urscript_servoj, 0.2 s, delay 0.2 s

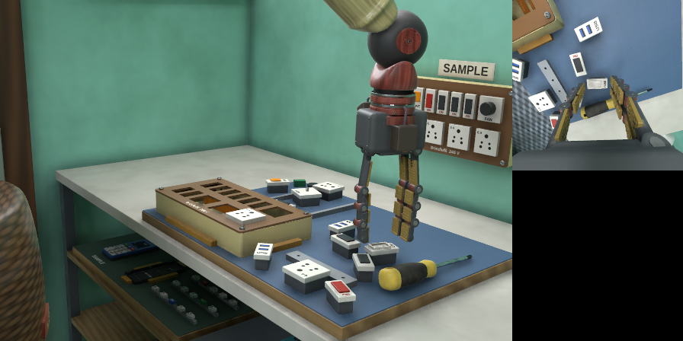R joints 4 31 28 73 0 48 81, 700 -44 78, 1 0 -100, 100 8 1, 55. Torso joints 218. Camera 304 -818 380, 24 94 -25, 97 -24 2
servoj([0.0688, 0.5370, 0.4803, 1.2783, 0.0062, 0.8342, 1.4216])
rq_move(149)
set_torso([0.218])

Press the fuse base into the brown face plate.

servoj([0.0680, 0.5570, 0.4910, 1.2725, 0.0066, 0.8077, 1.4217])
